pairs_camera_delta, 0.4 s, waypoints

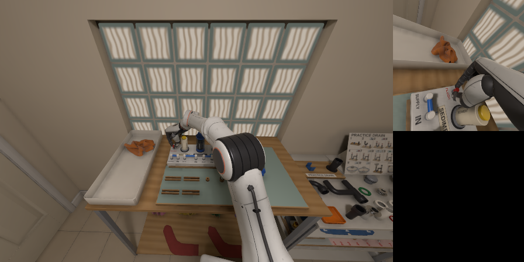R -151 96 918, -5 80 60, -74 -43 52, 2, tips 21 50 176, 23 83 178, 9 64 89, -15 61 79, -31 60 72. Base. Camera 697, 0 -81 -58

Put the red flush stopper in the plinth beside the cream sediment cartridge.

position x=-1 y=-1 z=-1 rotation rx=-0.1 ry=+0.0 rz=+0.0 grip=+5 thumb thumb_x=+0 thumb_y=-4 thumb_z=+0 index index_x=-1 index_y=+5 index_z=+0 middle middle_x=+0 middle_y=+0 middle_z=+0 ring ring_x=+0 ring_y=+0 ring_z=+0 little little_x=+1 little_y=+0 little_z=+0 | base forward=+0 left=+0 turn_left=+0.0
